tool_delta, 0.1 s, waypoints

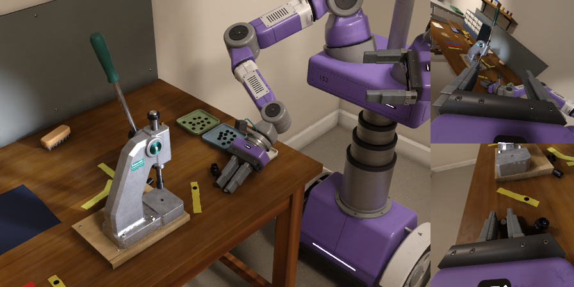R 14 866 1054, -60 50 -62, -72 0 69, 23. L 311 525 983, -99 7 15, 11 -37 92, 94. Camera 887, -1 57 82, 100 2 0

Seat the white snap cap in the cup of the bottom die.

R497500501500500501500 L500500500
